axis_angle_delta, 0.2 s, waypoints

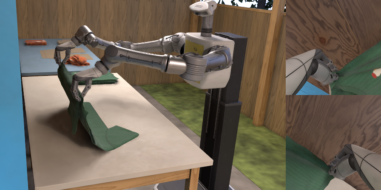R 832 -304 274, 21 0 -98, 98 1 21, 0, tips 17 39 135, 25 52 135, 3 51 134, -11 50 131. L 827 302 273, 22 0 -98, -98 -1 -22, 0, tips 16 -38 135, 25 -54 136, 4 -52 135, -11 -51 131. Base. Camera 1047 1655 749, -34 -89 -32, -94 34 5

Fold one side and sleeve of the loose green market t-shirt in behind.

right position: 0.9 -0.1 3.2; rotation: -0.01 -1.00 0.00 2.4; thumb: 0.6 4.0 -2.1; index: -0.7 -2.2 -1.1; middle: 0.3 -1.0 -0.5; ring: 0.0 0.2 0.1
left position: 0.9 0.0 3.3; rotation: 0.00 -1.00 0.00 2.4; thumb: 0.6 -4.2 -2.1; index: -0.7 2.3 -1.2; middle: 0.2 1.1 -0.7; ring: 0.0 0.0 0.0
base: 0.0 0.0 0.0
